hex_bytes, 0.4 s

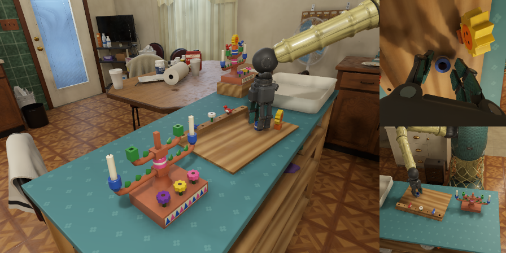R 252 392 825, -1 100 0, 31 0 -95, 50. Camera 436, -2 44 90, 100 5 0

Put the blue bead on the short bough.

7FC80486A8008008008E0
